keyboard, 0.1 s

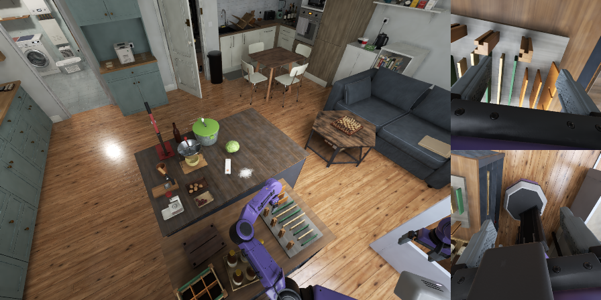R 783 903 238, 0 100 0, 77 0 -64, 94. L 237 1124 569, 0 100 0, -47 0 88, 92. Base. Camera 1315, -3 73 68, 100 3 0

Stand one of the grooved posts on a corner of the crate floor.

L> f12 x32
